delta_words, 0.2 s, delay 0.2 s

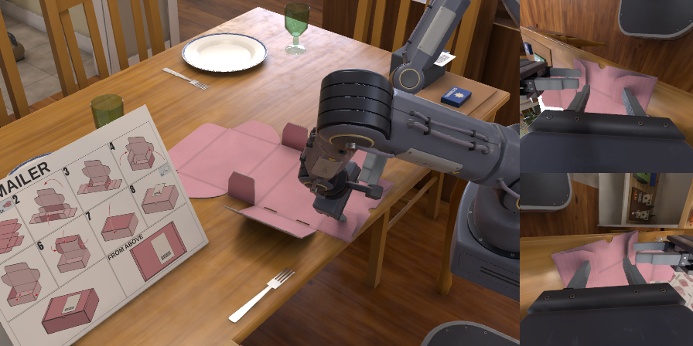R 236 896 1196, -35 77 -53, -41 -64 -65, 60. L 182 893 1112, 34 78 53, -42 62 -66, 60. Base. Camera 941, 0 59 80, 100 0 0

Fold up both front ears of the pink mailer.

R right 13 up 19 away 13 tipaway 11 cw 5 tipleft 2 open 1 L left 51 up 55 near 6 tipnear 10 tipleft 6 open 1 B500500500
